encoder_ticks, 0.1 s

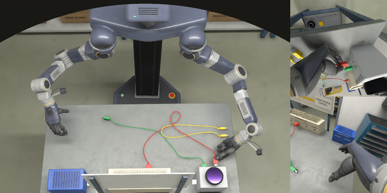R joints 94 52 -56 101 79 -90 -1, 401 -401 148, 0 37 -93, 100 0 0, 96, tips 15 -12 123, 21 106 124, 4 106 125, -13 107 122, -28 104 102. L joints 70 57 -71 60 101 -79 103, 551 353 52, 53 -84 -8, 11 -3 99, 7, tips 15 -35 125, 24 -58 126, 6 -56 125, -10 -43 56, -22 -42 51. Torso joints 580. Base. Camera 1004 -3 1866, -40 0 -92, -1 100 0
3113,2644,1414,3200,2949,1022,2042,96,15,-12,123,21,106,124,4,106,125,-13,107,122,-28,104,102,2849,2698,1242,2728,3192,1152,3219,7,15,-35,125,24,-58,126,6,-56,125,-10,-43,56,-22,-42,51,580,0,0,2048

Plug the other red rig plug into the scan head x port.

3113,2644,1414,3200,2949,1022,2042,96,15,-12,123,21,106,124,4,106,125,-13,107,122,-28,104,102,2845,2699,1244,2724,3193,1152,3218,0,16,-48,121,23,-51,124,6,-50,122,-11,-42,56,-21,-41,52,580,0,0,2048
